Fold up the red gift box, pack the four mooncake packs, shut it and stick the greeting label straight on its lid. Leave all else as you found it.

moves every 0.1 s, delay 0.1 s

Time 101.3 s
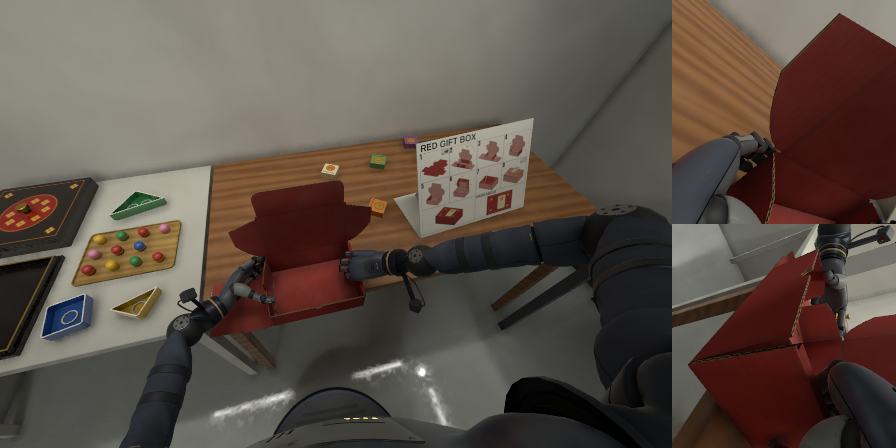C551 R513672341479583551403490478004t515540622i520559623m504560623r488562621l472563610e603582305 L457662331596514523525484405096t515524616i521382617m504381618r487381614l472384593e425635219 E491552

hold
Rt504524489i500487495m500492497l500497499 L500501500501500500500
R499502500t503522491i500489496
R499505500t503520492i500490497 L500501500501500500500
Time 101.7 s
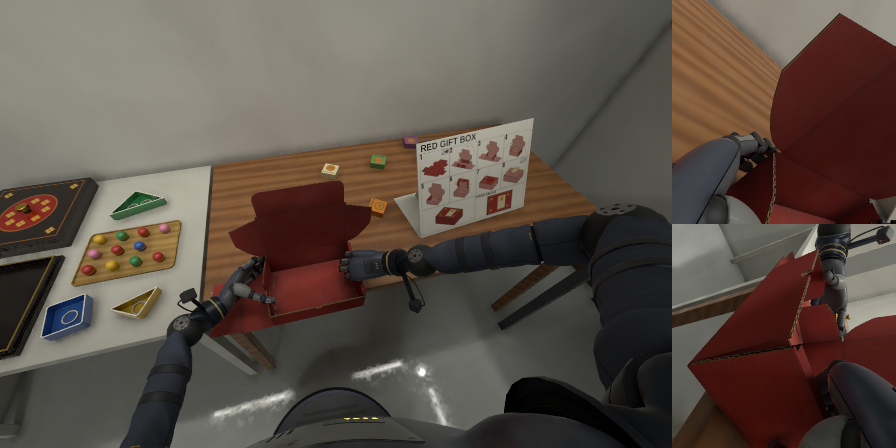C551 R512671341479583551403490477004t515539622i520558624m504559623r487561621l472561609e603581305 L457662331596514523525485404096t516524616i521382617m504381618r487381614l472384593e425635219 E491552

R499507500t503519493i500491497m501494498
R499508500t503518493i500492497 L500501501501500500500
R499508500
R499508500499501500500t504517493
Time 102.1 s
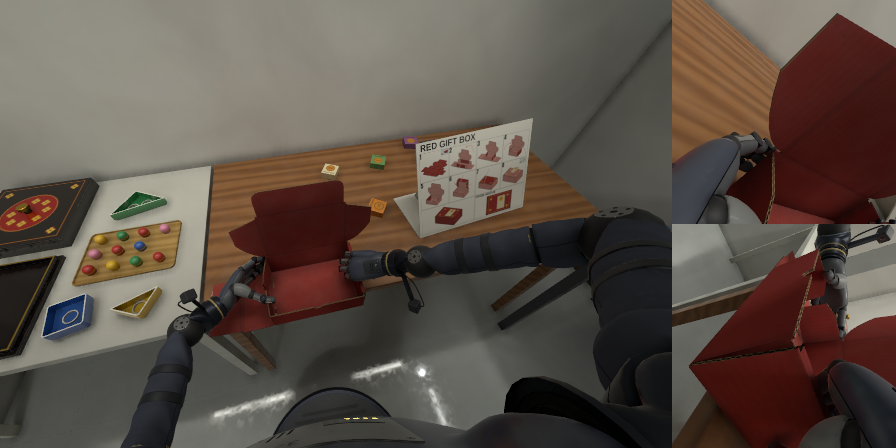C551 R512672341479583552403490478004t514539622i521557624m504559624r487560621l472561609e603583306 L456662331596514523525485404096t516524616i521382617m504381618r487381614l472384593e425636220 E491552

Ri500493497 Lt497500500
Rt503519492i500492497m500496499r501499500l501498500
Rt502515494i500494498m500497499r500499500l501499500 Lt496500500
Rt501505499i500498500m500499500l500499500
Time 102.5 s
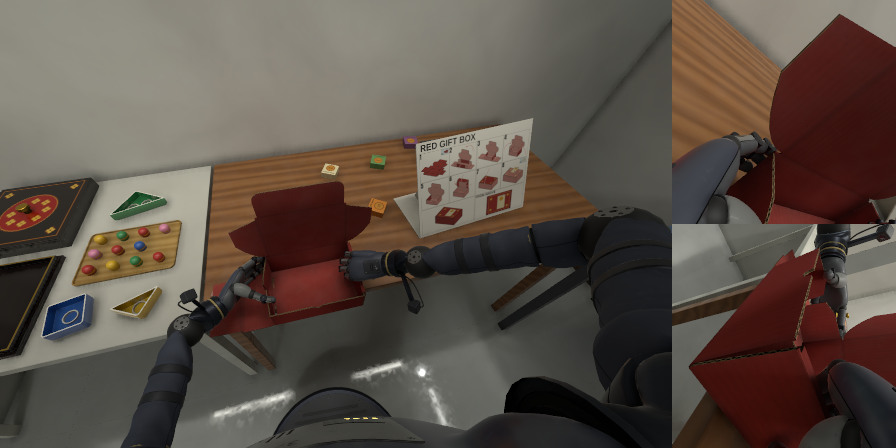C551 R512672341480583552403490478004t514539622i521557624m504559624r488561621l472562609e603583306 L456662331596514523525485404096t516524616i521382617m504381618r487381614l472384593e425636220 E491552

R499507500t500499500i500501500m500501500r499500500l500500499
R499506500t501498500i500502500m500502500r500502500l500502500 L500501501500500500500
Rt501499500l500502500
R500500500 L500500499t496501499
